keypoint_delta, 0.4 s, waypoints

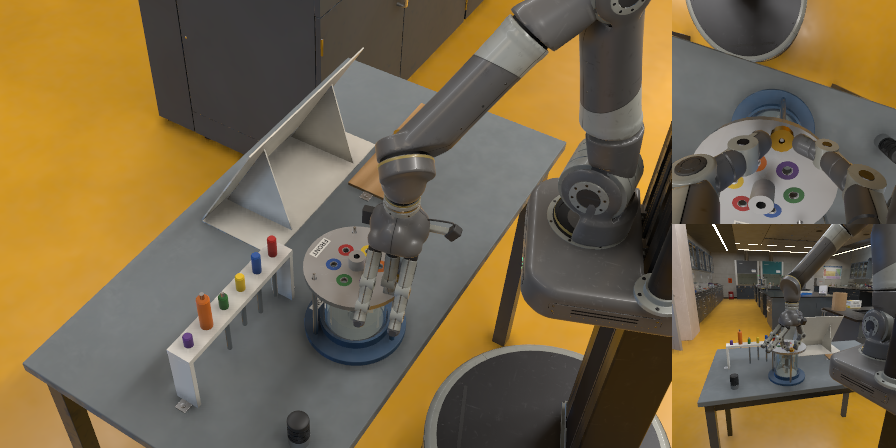R 110 1224 1034, 0 100 1, -31 1 -95, 20, tips 0 -25 176, 30 126 156, 0 19 177, -30 126 156. Base. Camera 1431, 0 73 69, 100 0 0

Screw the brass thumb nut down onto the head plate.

R499500502511500473491500526t500509497i500502497m500486494r500502498 B500500500
